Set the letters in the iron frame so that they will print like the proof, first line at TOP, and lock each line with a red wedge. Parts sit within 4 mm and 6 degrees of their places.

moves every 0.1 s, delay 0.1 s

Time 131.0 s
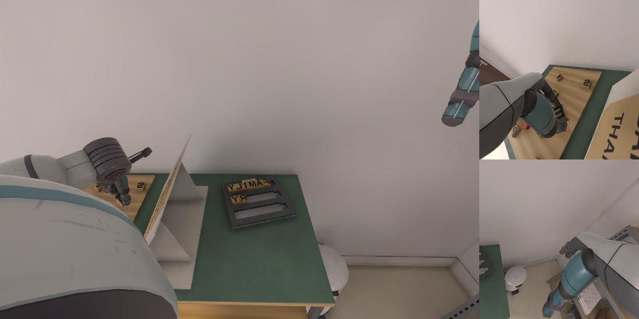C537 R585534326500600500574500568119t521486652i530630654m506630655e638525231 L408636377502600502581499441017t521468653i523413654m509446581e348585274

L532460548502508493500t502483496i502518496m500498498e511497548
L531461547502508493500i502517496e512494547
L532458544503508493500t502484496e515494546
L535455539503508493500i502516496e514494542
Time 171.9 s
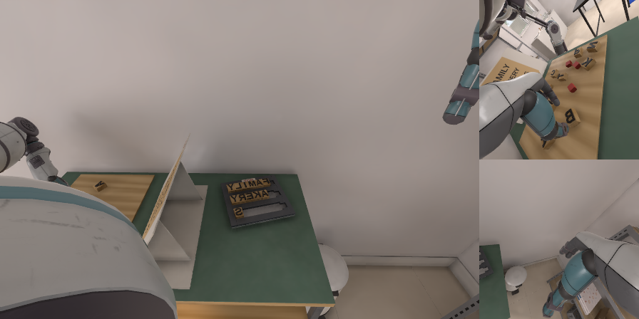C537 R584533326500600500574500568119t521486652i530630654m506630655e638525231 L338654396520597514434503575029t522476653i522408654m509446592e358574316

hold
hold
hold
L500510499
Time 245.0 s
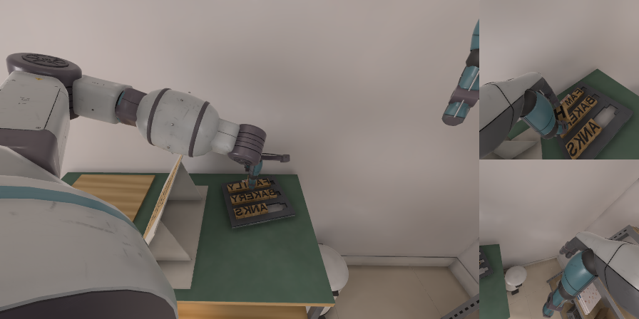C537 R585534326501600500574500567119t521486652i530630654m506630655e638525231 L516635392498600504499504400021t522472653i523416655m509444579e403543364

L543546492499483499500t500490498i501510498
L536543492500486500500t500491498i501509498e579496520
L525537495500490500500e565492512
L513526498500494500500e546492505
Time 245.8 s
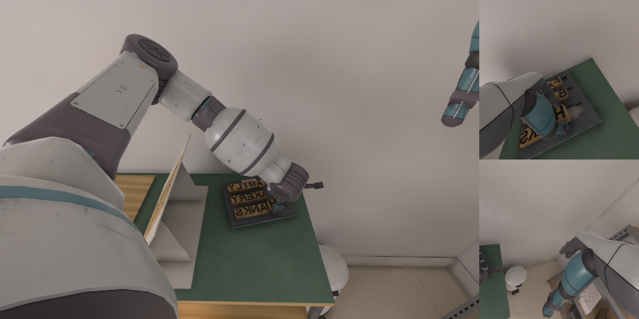C537 R585535326500600500574500568119t521486652i530630654m506630655e638526232 L534660389498600502524502403021t522472653i523416655m509444579e450539378

hold
hold
L498501500
L495504500500499499500e500497500
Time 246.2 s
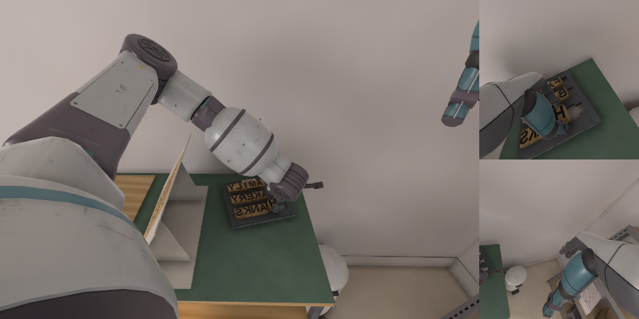C537 R585534326500600500574500568119t521486652i530630654m506630655e638526231 L534660389498600502524502403021t522471653i523416655m509444579e450539378

L494506499t501496499i501505499e503494500
L496504499t500501500i500499500e505491500
L498502500e505490500
L498502499i500499500e506491500
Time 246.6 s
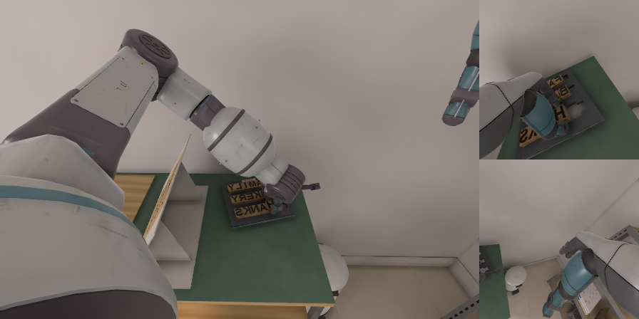C537 R585534326500600500574500568119t521486652i530630654m506630655e638525231 L532661388499600502525502403023t522473653i523415655m509444579e451537378

Lt500501500e504494500
L499500500t500502500i500499500
Lt500505500i499494500m500500501
Li499493499m500501507
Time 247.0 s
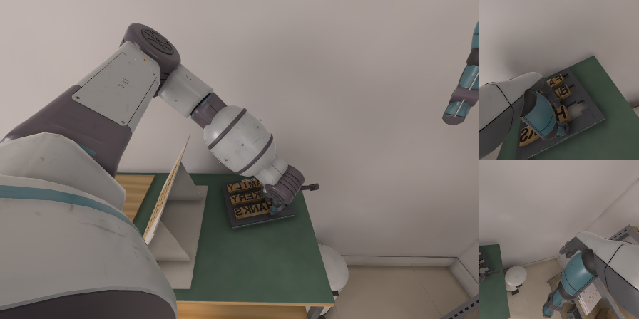C537 R584534326500600500574500568119t521486652i530630654m506630655e638525231 L531662388499600502525502403025t522474653i522413655m509444579e452534378

Lt500502500i500496499m500500507
L500498500i500499500m500500507
L500491500t500498500m500500507
L498481499500499500500m500501506
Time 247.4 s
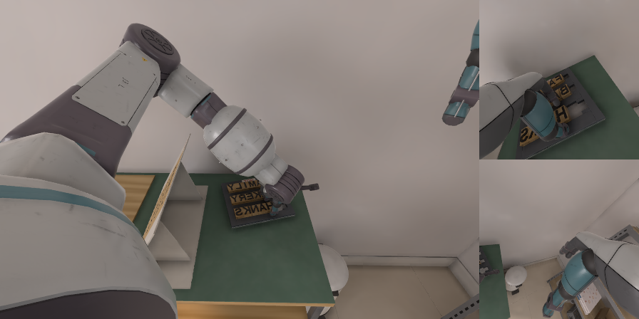C537 R585534326500600500574500568119t521486652i530630654m506630655e638525231 L531661388499600502525502403030t522477653i522408655m509445587e452534378

L490465497500496500500
L480453494500493501500m500500502
L470445493499491502500
L463443491497489503500
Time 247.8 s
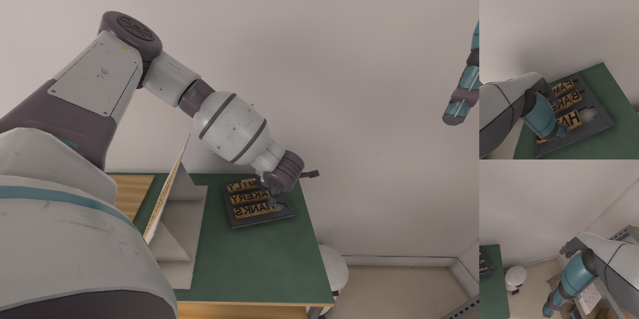C537 R585534326500600500574500568119t521486652i530630654m506630655e637525231 L526646387499600502531503405028t522476653i522408655m509446592e444529376

L460443490496488504500
L460442490496488506500
L461443490495489507500
L461443490495489508500e459498485
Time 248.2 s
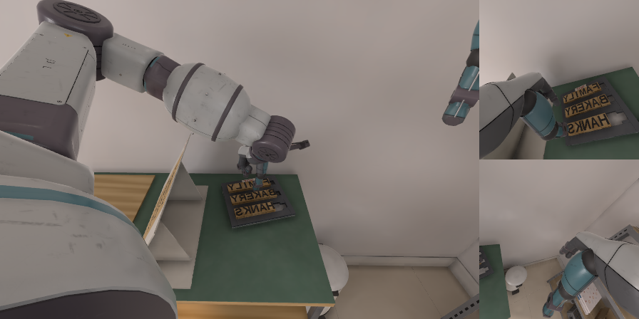C537 R585534326500600500574500568119t521486652i530630654m506630655e638525231 L511623383494600497546501411028t522476653i522408655m509445593e424523370

L460443490495489508500e462503485
L462446491496489507500e466505486
L470459494497491506500e475505490
L478473496498494505500
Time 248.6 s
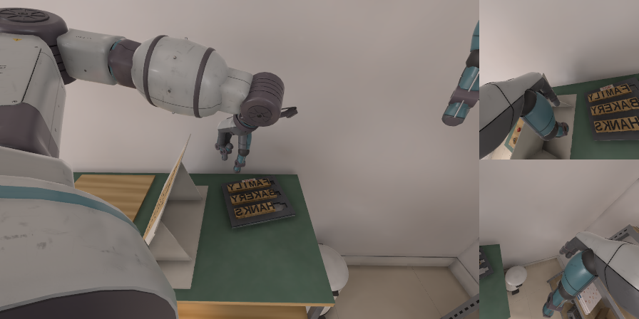C537 R585534326500600500574500568119t521486652i530630654m506630655e638526231 L495601379487599491558500419028t522476653i522408655m509445593e408525364

L483481498498496504500e490499494
L484482499499496503500e491488492
L484481499499496503500e491478490
L482482499500496502500e490477488
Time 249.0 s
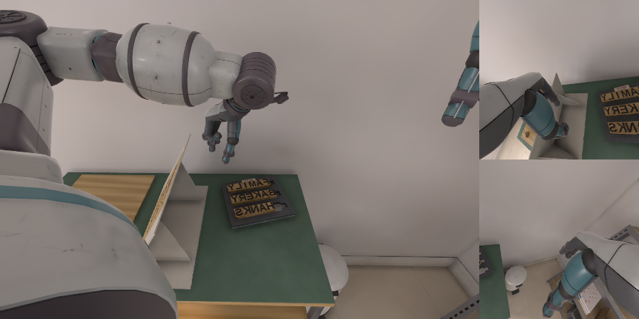C537 R585534326500600500574500568119t521486652i530630654m506630655e638526231 L488593378484598488563501423028t522476653i522408655m509445593e401525360

L479485499500496502500e487483487
L478486501500495501500e484485485
L477488503500496501500e484485484
L477488503501496501500e485486484
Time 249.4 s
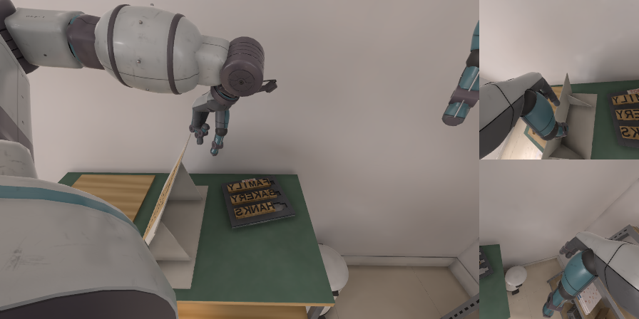C537 R585534326500600500574500568119t521486652i530630654m506630655e638525231 L480587378483598487568502427028t522476653i522408655m509445593e396518355

L477488503501496502500e485484484
L474492505501496502500e486479481
L471497507501495502500e486471477
L469499508501495501500e488462472
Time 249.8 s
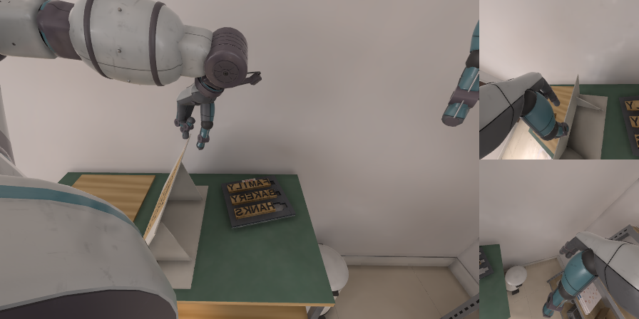C537 R585534326500600500574500568119t521486652i530630654m506630655e638526231 L469583379482598487572504430028t522476653i522408655m509445593e389512348

L467500508501495501500e489464472
L457507507501493501500e484472469
L445517505502491501500e481476465
L438527501503489501500
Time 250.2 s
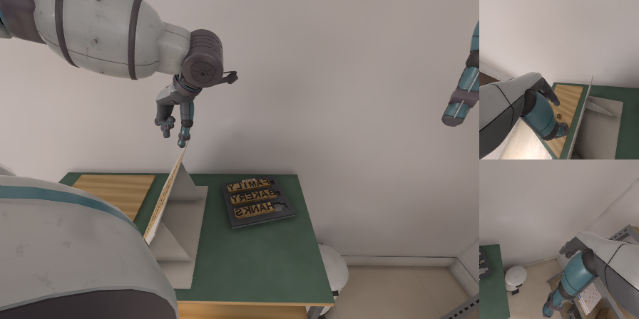C537 R585534326500600500574500568119t521486652i530630654m506630655e638526231 L454585382483598486578505437028t522476653i522408655m509445593e383499337

L438533495504489501500
L444537490504489500500
L449538488504490500500e489491478
L451539487505490499500e487499481
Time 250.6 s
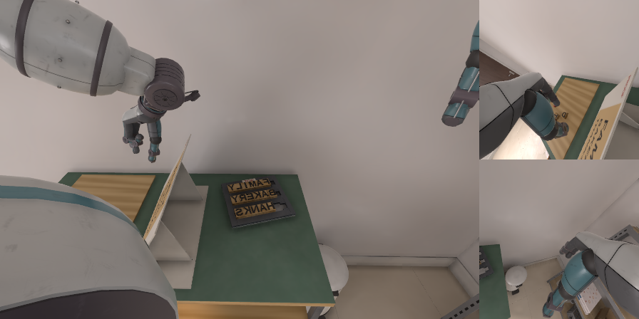C537 R585534326500600500574500568119t521486652i530630654m506630655e638526231 L430598380485598488587507450028t522476653i522408655m509445593e377491323

L449542486505490498500e487500481
L447544486505489498500
L445544485505489498500
L446543485505489497500
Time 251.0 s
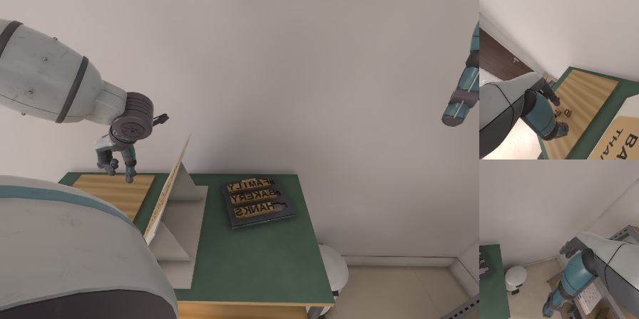C537 R585534326500600500574500568119t521486652i530630654m506630655e638526231 L409615374489599492593508464028t522476653i522408655m509445593e372490316

L446543485505489497500
L446544485505488497500
L445544485504488498500e492511498
L446543486503489498500
